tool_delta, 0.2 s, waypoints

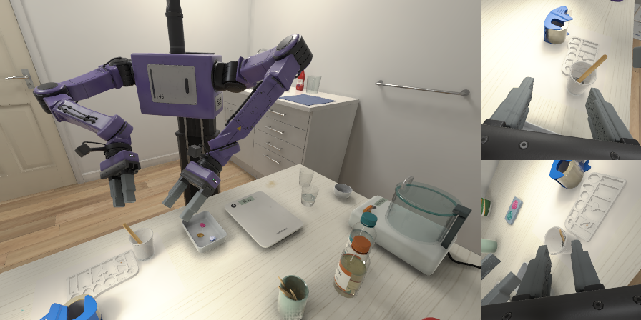R -293 355 458, 30 67 -68, -87 49 10, 28. L -151 361 437, -54 58 -61, -74 2 67, 68. Camera 1243, 1 45 89, 100 -2 0

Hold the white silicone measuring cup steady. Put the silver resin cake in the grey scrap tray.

R500500500 L487524526485507507500
